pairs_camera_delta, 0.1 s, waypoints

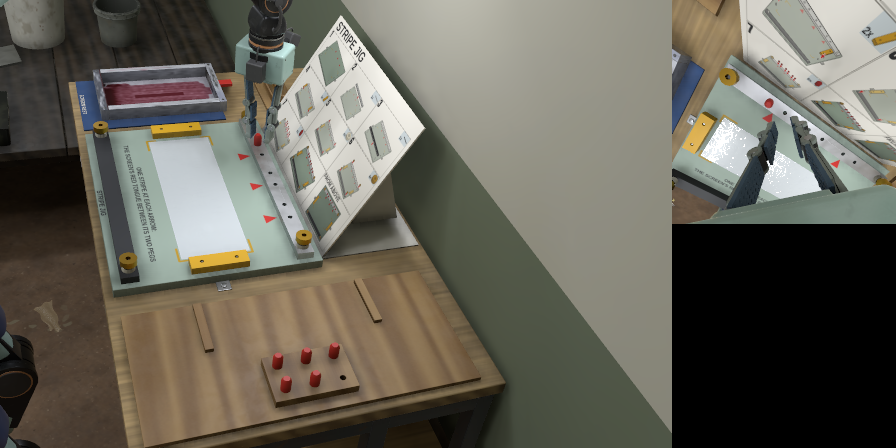R -148 -187 1542, -12 77 63, 94 30 -19, 26. Base. Camera 943, 12 -77 -63

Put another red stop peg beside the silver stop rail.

position x=+10 y=+39 z=-46 rotation rx=-0.3 ry=+0.5 rz=+0.7 | base forward=+0 left=+0 turn_left=+0.0
